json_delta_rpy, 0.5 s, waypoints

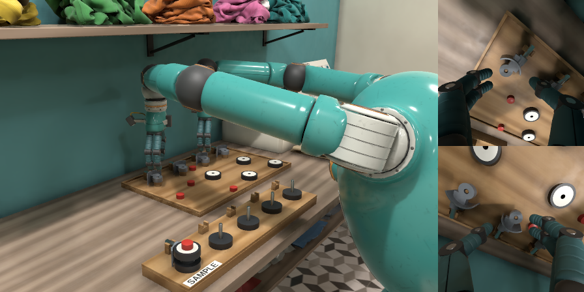R 615 -142 81, 0 0 -100, -39 92 0, 59, tips 0 -38 146, 12 37 147, -12 37 147. L 651 65 81, 0 0 -100, 39 -92 0, 58, tips 0 38 145, 12 -37 147, -12 -37 147. Base. Camera -19 941 468, 45 -84 -30, -88 -48 1

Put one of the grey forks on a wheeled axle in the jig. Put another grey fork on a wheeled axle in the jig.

{"right": {"position": {"x": 0.9, "y": -0.3, "z": -29.5}, "grip": 0.40, "thumb": {"thumb_x": 0.0, "thumb_y": 5.7, "thumb_z": -0.2}, "index": {"index_x": 0.0, "index_y": -3.1, "index_z": 0.0}, "middle": {"middle_x": 0.0, "middle_y": -3.0, "middle_z": 0.0}}, "left": {"position": {"x": 0.0, "y": 0.2, "z": -29.7}, "grip": 0.39, "thumb": {"thumb_x": 0.0, "thumb_y": -5.6, "thumb_z": -1.0}, "index": {"index_x": 0.0, "index_y": 4.3, "index_z": -1.0}, "middle": {"middle_x": 0.0, "middle_y": 4.7, "middle_z": -1.0}}}
